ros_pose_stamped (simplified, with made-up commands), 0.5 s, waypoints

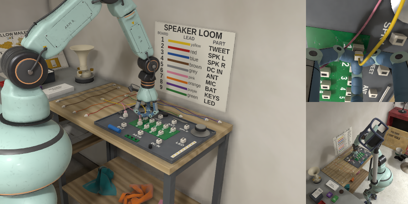R 462 -87 23, 1 4 -100, 94 -35 0, 0, tips 0 -10 131, 3 10 130, -3 2 128. Base. Camera -412 -900 603, 69 61 -39, 67 -74 2
pose: {position: {x: 0.4618, y: -0.0874, z: 0.0231}, orientation: {x: -0.823, y: -0.568, z: -0.018, w: 0.014}}
gripper: {position: 0.0001}
thumb: {thumb_x: 0.0000, thumb_y: -0.0104, thumb_z: 0.1310}
index: {index_x: 0.0034, index_y: 0.0100, index_z: 0.1302}
middle: {middle_x: -0.0029, middle_y: 0.0016, middle_z: 0.1279}
base: {forward: 0.0000, left: 0.0000, turn_left: 0.000}

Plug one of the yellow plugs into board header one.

pose: {position: {x: 0.4626, y: -0.0864, z: 0.0145}, orientation: {x: -0.826, y: -0.563, z: -0.016, w: 0.013}}
gripper: {position: 0.0000}
thumb: {thumb_x: 0.0000, thumb_y: -0.0116, thumb_z: 0.1330}
index: {index_x: 0.0033, index_y: 0.0015, index_z: 0.1323}
middle: {middle_x: -0.0015, middle_y: 0.0012, middle_z: 0.1326}
base: {forward: 0.0000, left: -0.0001, turn_left: 0.000}
